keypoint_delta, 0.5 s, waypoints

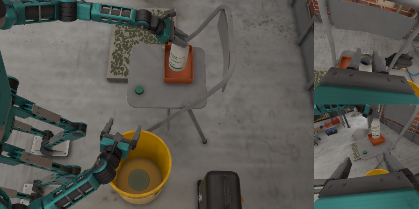R -93 1076 449, 25 38 89, 96 0 -27, 94. L 137 1101 854, 82 57 -4, -4 -1 -100, 33. Camera 1807, 2 89 45, 100 -2 0

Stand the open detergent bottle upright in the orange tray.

R500500500 L499543500504498533501497467
